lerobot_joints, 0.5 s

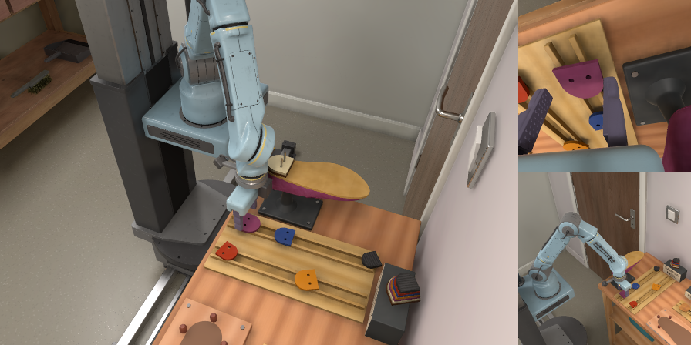R joints 48 31 0 114 -10 41 -56, 364 -344 870, 0 1 -100, 6 100 1, 57. Torso joints 468. Base. Camera 630 -936 1635, -27 65 -71, 92 39 1
{"j1.pos": 48.4, "j2.pos": 31.3, "j3.pos": -0.2, "j4.pos": 113.9, "j5.pos": -10.0, "j6.pos": 40.8, "j7.pos": -56.4, "grip.pos": 80, "t1.pos": 468.3, "forward.pos": 0.0, "left.pos": 0.0, "turn_left.pos": 0.0}

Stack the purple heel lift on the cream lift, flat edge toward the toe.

{"j1.pos": 48.6, "j2.pos": 31.9, "j3.pos": -0.2, "j4.pos": 113.9, "j5.pos": -9.9, "j6.pos": 39.9, "j7.pos": -56.5, "grip.pos": 80, "t1.pos": 468.3, "forward.pos": 0.1, "left.pos": -0.2, "turn_left.pos": 0.0}
